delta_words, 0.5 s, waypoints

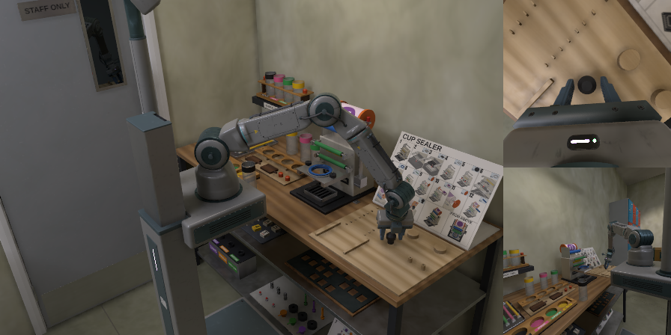R 416 988 1350, 3 94 33, 100 0 -8, 50. Base. Camera 1785, -3 46 89, 100 7 0

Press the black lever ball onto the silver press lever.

R up 7 tipaway 0 close 28 B500500500
